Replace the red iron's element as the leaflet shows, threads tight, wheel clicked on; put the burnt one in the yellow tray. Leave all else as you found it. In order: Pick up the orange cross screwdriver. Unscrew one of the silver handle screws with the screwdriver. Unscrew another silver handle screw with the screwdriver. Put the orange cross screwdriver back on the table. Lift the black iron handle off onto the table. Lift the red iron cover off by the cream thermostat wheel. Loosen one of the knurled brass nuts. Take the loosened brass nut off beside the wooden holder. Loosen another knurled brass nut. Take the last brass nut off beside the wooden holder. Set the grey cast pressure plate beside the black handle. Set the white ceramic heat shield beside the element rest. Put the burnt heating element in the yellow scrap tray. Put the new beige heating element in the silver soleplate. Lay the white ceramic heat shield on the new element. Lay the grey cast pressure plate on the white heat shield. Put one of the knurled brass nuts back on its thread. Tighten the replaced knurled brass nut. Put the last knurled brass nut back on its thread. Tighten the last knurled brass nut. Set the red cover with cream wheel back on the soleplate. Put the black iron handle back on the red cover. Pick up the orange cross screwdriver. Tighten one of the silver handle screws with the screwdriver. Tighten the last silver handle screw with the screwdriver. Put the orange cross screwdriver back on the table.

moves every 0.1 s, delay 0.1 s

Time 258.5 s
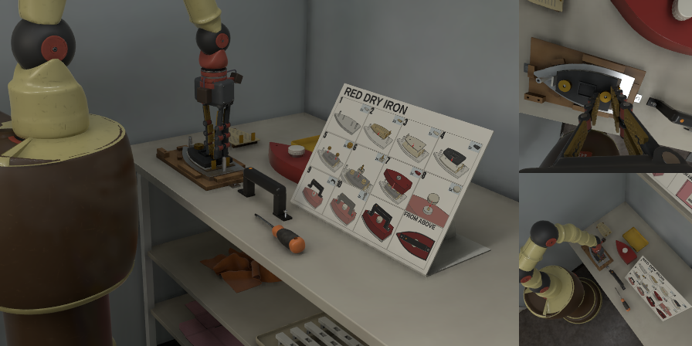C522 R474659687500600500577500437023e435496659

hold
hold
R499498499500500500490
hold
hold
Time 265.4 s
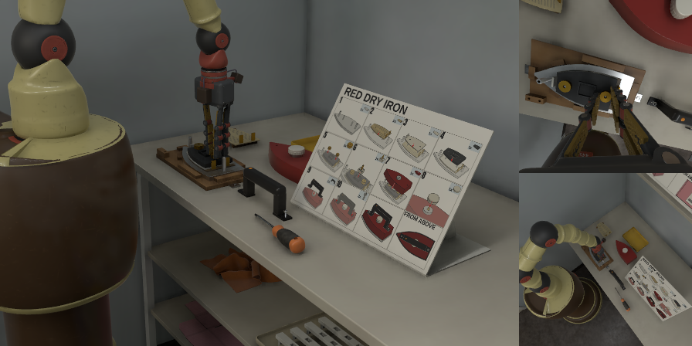C522 R474658687500600500577500436022e434496658

R499498499499477500500
R499498499500456500500
R500498499500447500500
R500498499500446500500
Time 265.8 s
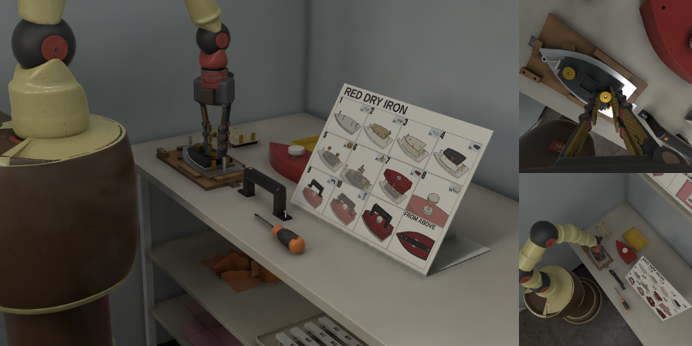C522 R474658687500600500597500476022e434496658

R500498499500445500500
R500498499500445500500
R500498499500445500500
R500498499500445500500
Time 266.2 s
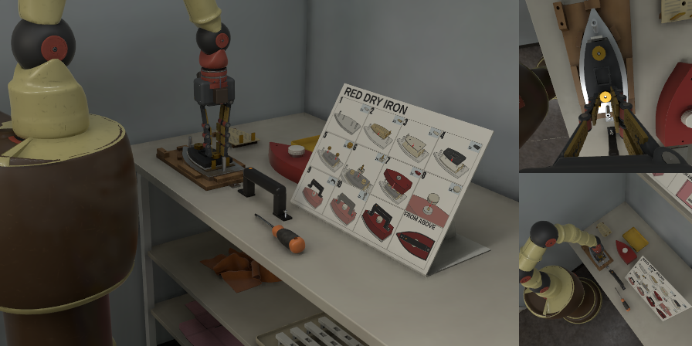C522 R474658687500600500584500555022e434496658

R500498499499446499500
R500498499499446499500
R500498499500445500500
R500498499500445500500
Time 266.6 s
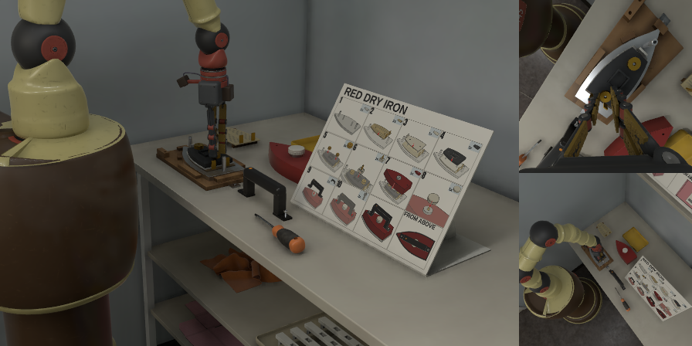C522 R474658687501600500516500599022e434496659

R500498499500445500500
R500498499499445500500
R500498499499446500500
R500498499499446500500
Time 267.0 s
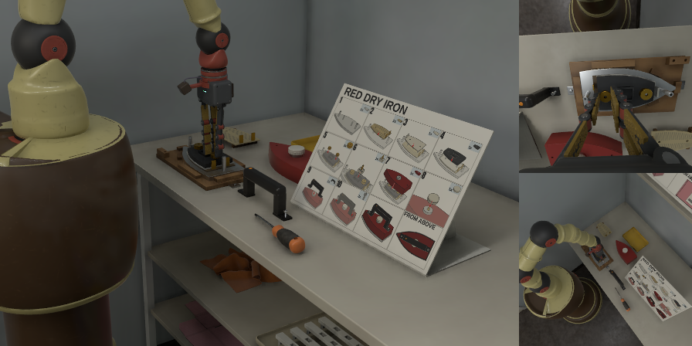C522 R474658687500600500438500579022e434496658

R500498499500445499500
R500498499500445499500
R500498499500445500500
R500498500499445500500
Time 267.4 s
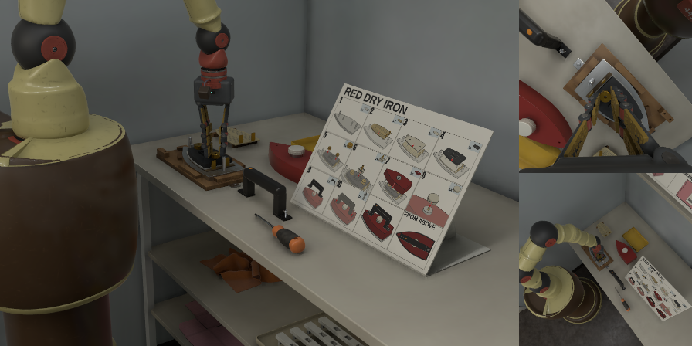C522 R474658687500600500400500498022e435496658

R500498500499445499500
R500498500500445499500
R500498499500446500500
R500498499500446500500
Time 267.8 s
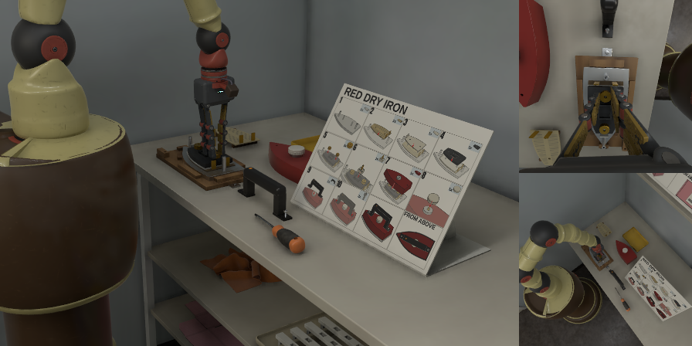C522 R474658687500600500427500432022e434496659

R499498499500445500500
R499498499500445500510
R499498499500445500508
R499498499500453500500
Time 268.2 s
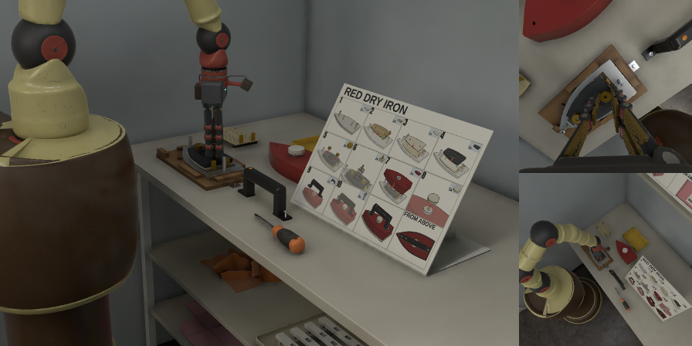C522 R474658687500600500501500400022e435496659

R499498499500491500500
R500498499500532500500
R500499499500552500500
R500499499500555500500
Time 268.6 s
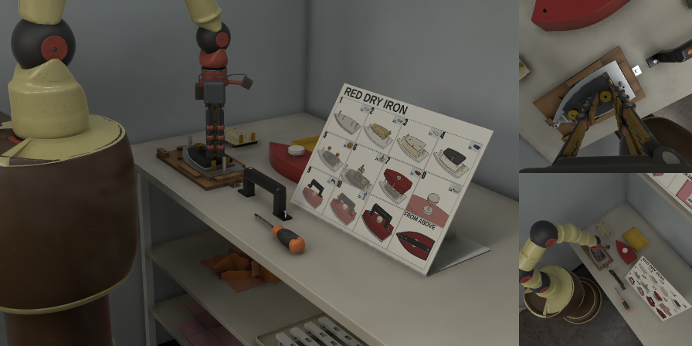C522 R474658687500600500485500401030e434496659

R499499499500555500500
R499499499500555500500
R499499499500554500500
R500498499501554500500
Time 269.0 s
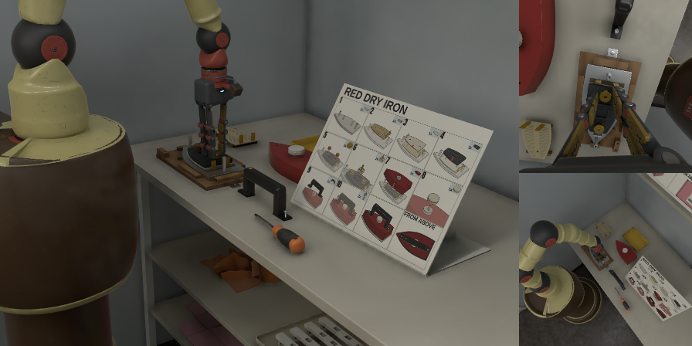C522 R474658687500600500423500436030e434496659

R500498499501555500500
R500499499500555500500
R500499499500555500500
R500498499500555500500
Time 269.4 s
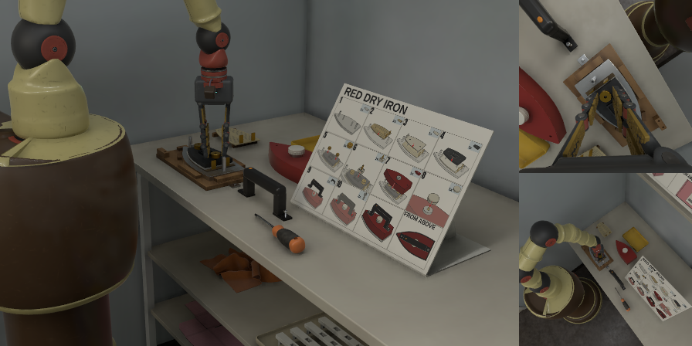C522 R474658687500600500401500513030e434496659

R499498499500554500500
R499499499501554500500
R500499499501555500500
R500498499500555500500
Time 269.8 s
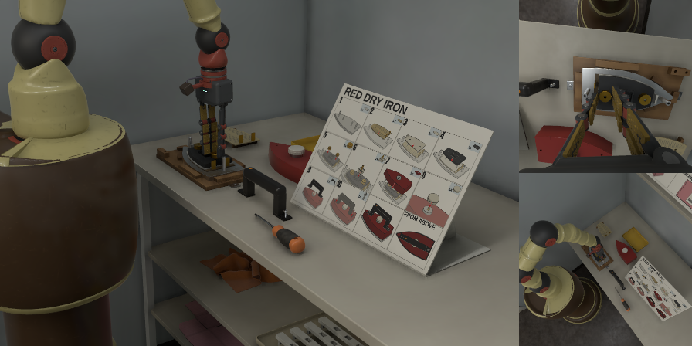C522 R474658687500600500443500582030e434496659

R500498499500554500500
R499499499501554500500
R499499499501555500500
R499498499500555500500
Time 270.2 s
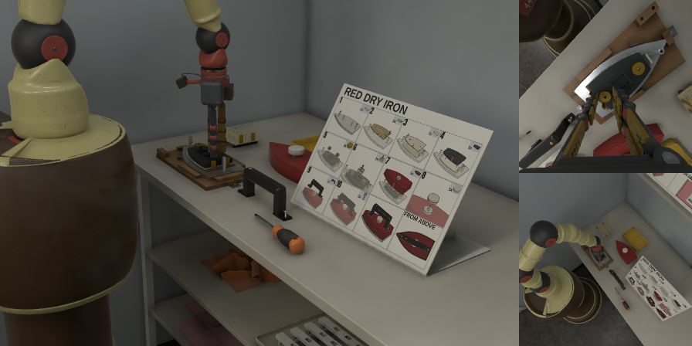C522 R474658687500600500521500598030e434496659

R500498499500555500500
R500499499501554500500
R500499499501554500500
R499498499501555500500
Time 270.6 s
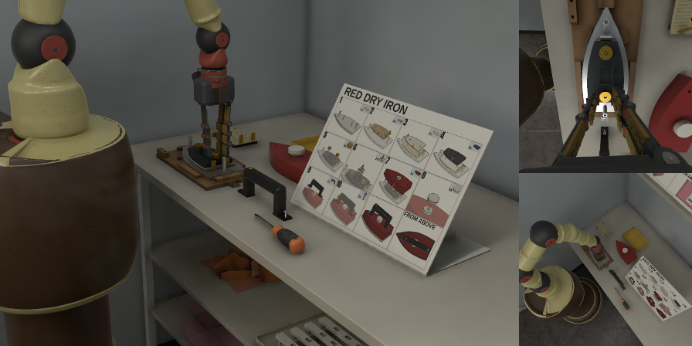C522 R474658687500600500586500550030e434496659

R499498499500555500500
R499499499500555500485
R500499499501554500500
R500499499501550500500
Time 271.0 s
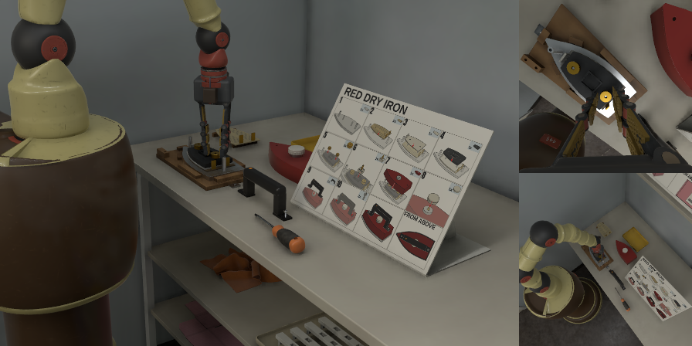C522 R474658687500600500592500461030e434496658

R500498499500532500500
hold
hold
hold
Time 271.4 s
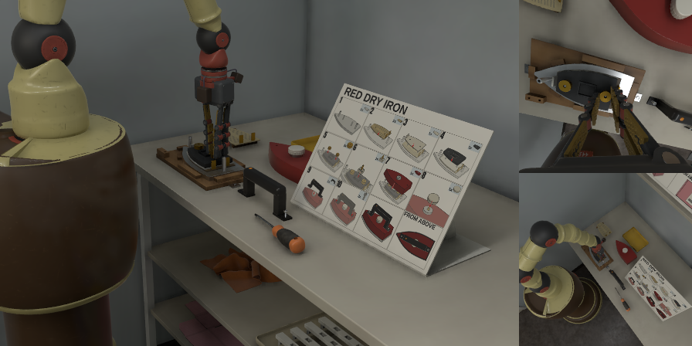C522 R474658687500600500577500437023e434496659

hold
R500498499500500500490
hold
hold
hold
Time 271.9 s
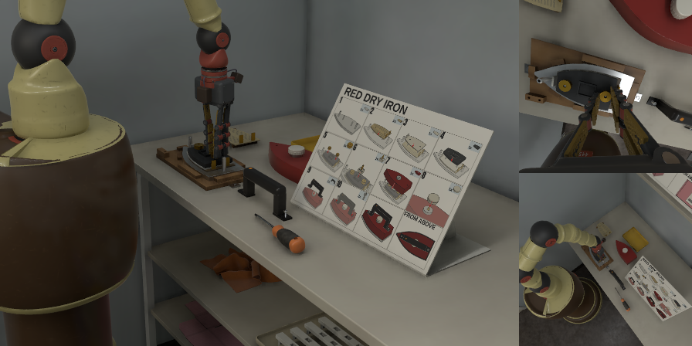C522 R474658687500600500577500437022e434496659

R500498500500477499500
R500498500500454499500
R500498500500446500500
R500498499500446500500
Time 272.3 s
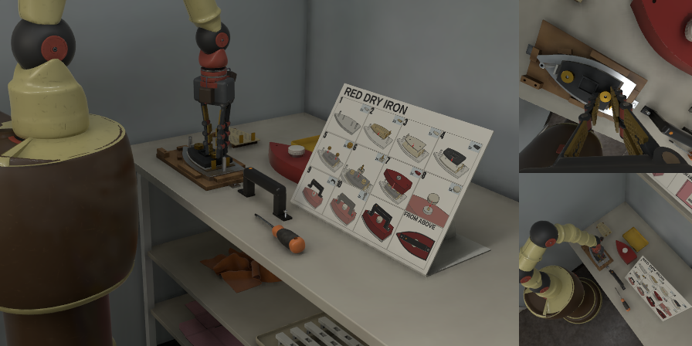C522 R474658687500600500594500466022e434496659

R499498499500445500500
R499498499500445500500
R499498499500445500500
R499498499500445500500
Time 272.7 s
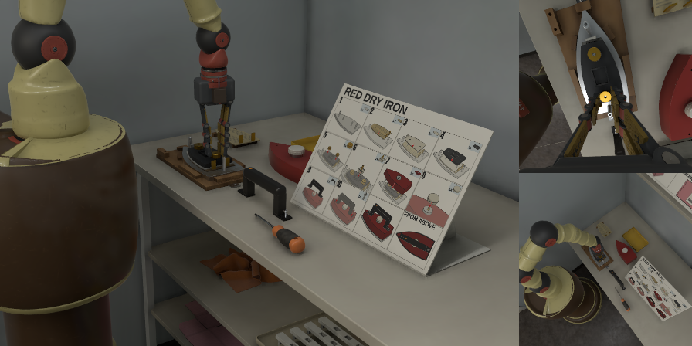C522 R474658687500600500589500546022e434496658

R499498499500445500500
R499498499499446500500
R499498499499446499500
R499498499500445500500
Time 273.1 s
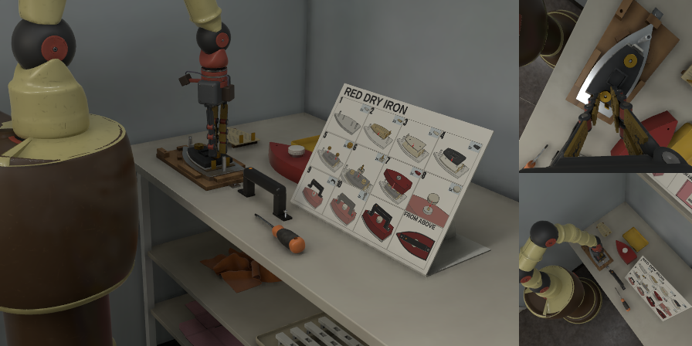C522 R474658687500600500527500596022e434496659

R499498499500445500500
R499498499500445500500
R500498499499445500500
R500499499499446500500
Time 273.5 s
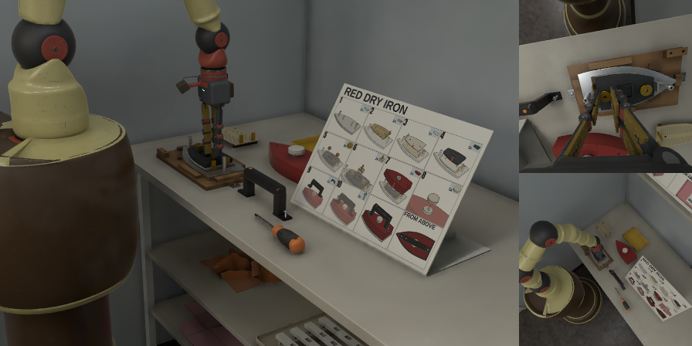C522 R474658687500600500447500585022e434496658

R500499500500446500500
R500498499500445500500
R500498499500445500500
R499499499500446500500
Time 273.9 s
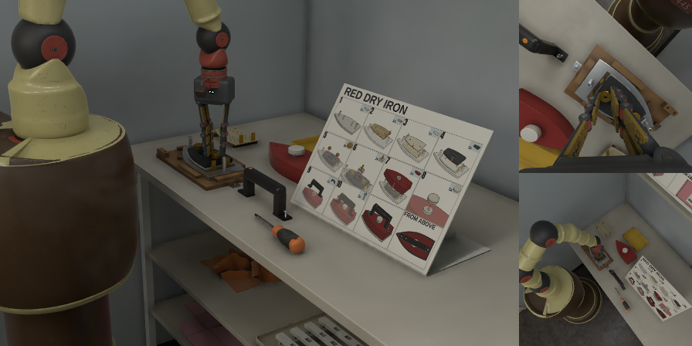C522 R474658687500600500402500518022e434496659

R499499499500446499500
R500498499500445499500
R500498499499445500500
R500498499499445500500
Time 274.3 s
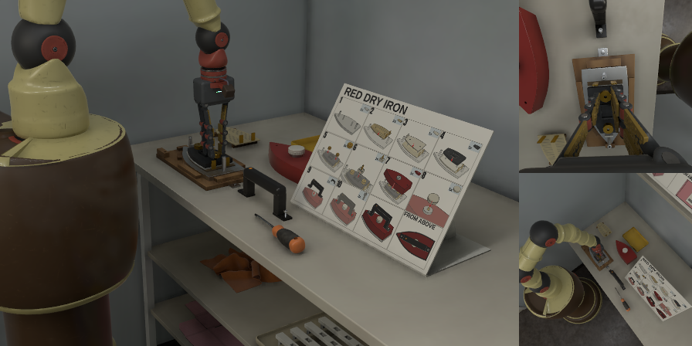C522 R474658687500600500420500440022e434496659

R500499499500445500500
R499499499500446500500
R500498499500446500500
R500498499500449500500
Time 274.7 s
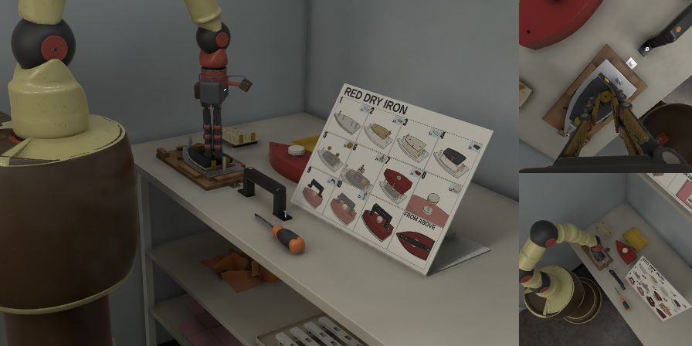C522 R474658687500600500490500400022e434496659

R500496499500468500500
R499495499
hold
R500498499500500500500
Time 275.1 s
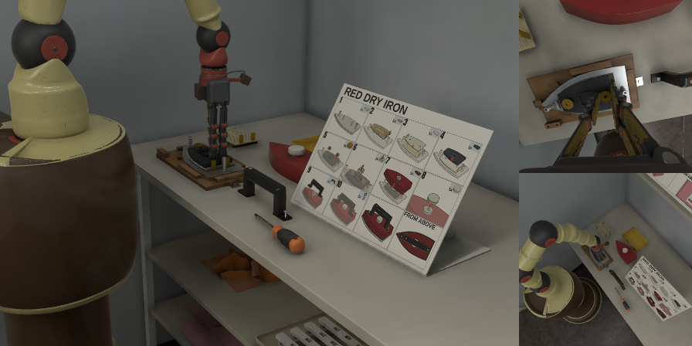C522 R474657687500600500538500408022e434495658

hold
hold
hold
hold
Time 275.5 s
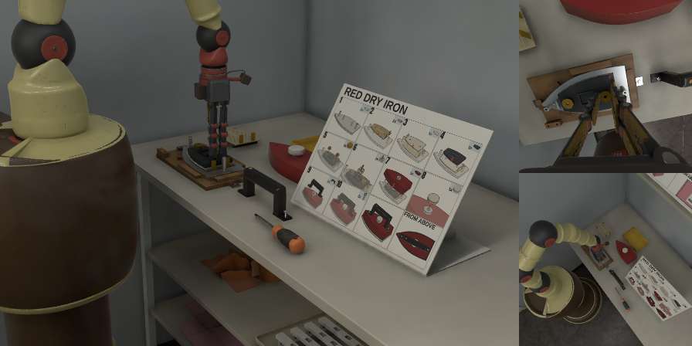C522 R474657687500600499538499408022e434495658

hold
R500498499
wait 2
R500491499
R502484500
R511480503
R522484507500501500500
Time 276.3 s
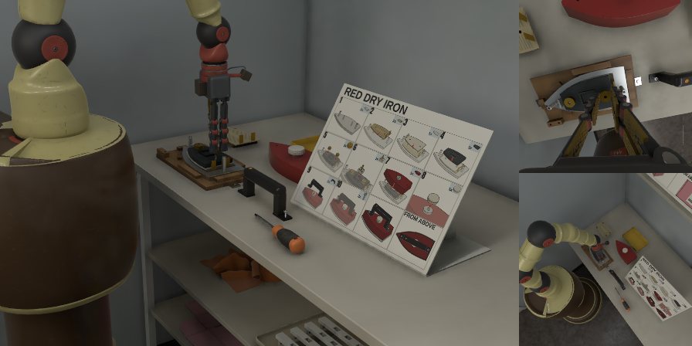C522 R475654687500600500538500408022e432493657

R538498514500502500500
R548515519500503500500
R547529518500503500500
R537534513501502499500
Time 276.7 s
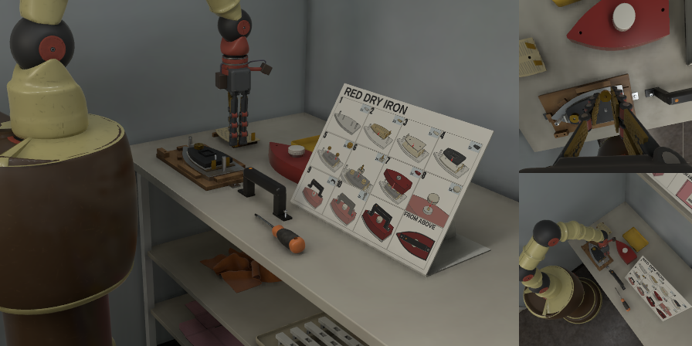C522 R490653693499600499536500407022e441498661

R520531507
R507524502501501498500
R501514499
R499507499
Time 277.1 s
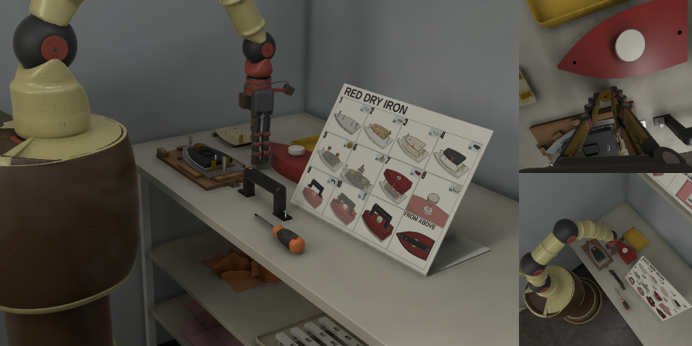C522 R501667697499600500534500406022e452509666

hold
hold
R500499500
hold
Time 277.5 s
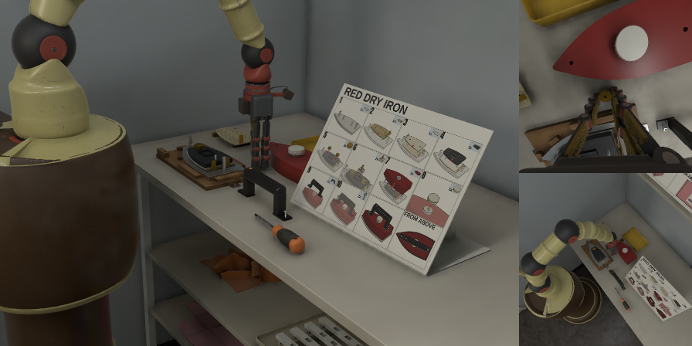C522 R501669697500600500533500406022e453511667

R499499499500500500510
hold
hold
hold
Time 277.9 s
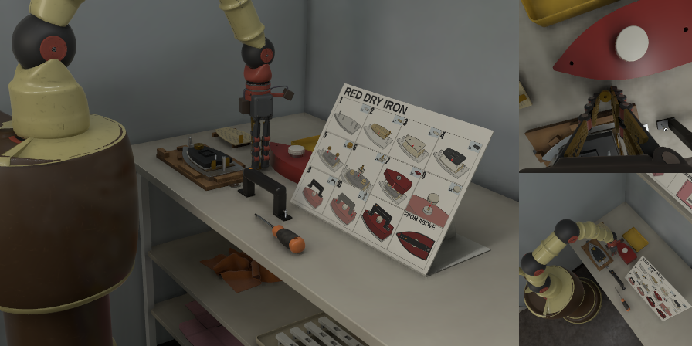C522 R501669697500600500533500406023e453511667

hold
hold
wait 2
R500492499
R499484500500502500500
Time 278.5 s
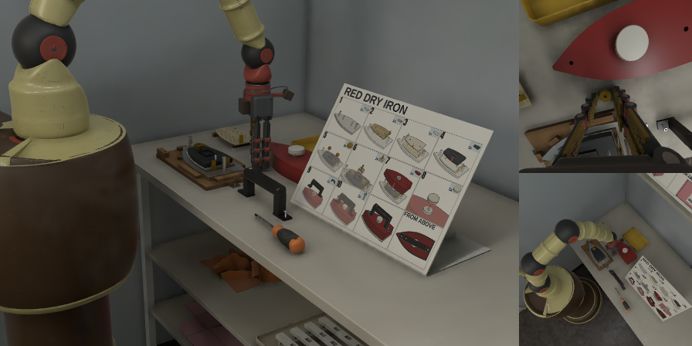C522 R501670697500600500533500406032e453511667

R497477500500511500500
R493475500500522500500
R491478501501536500500
R488485502500547500500
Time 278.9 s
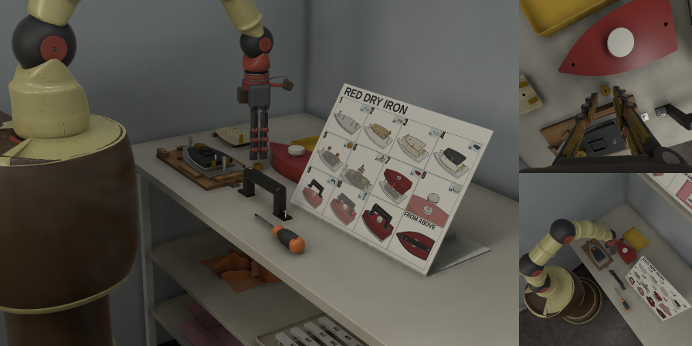C522 R500661697500600500517500401032e449505665

R487490502500551500500
R487491503500552500500
R487491502501553501500
R487491501501553501500
